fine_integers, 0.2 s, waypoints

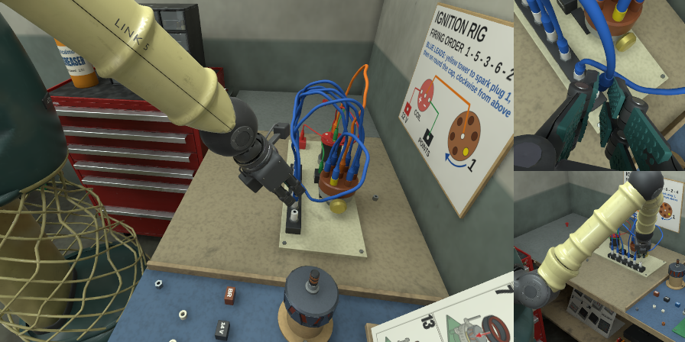R 714 -496 141, 55 12 -83, 21 -98 -1, 13. Base. Camera 507 -868 520, 27 75 -61, 94 -35 -1
71373,-49559,14101,-29265,-3008,-8963,1331,0,0,0

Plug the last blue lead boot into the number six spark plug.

71398,-49581,9741,-29292,-2943,-8837,0,-13,13,3
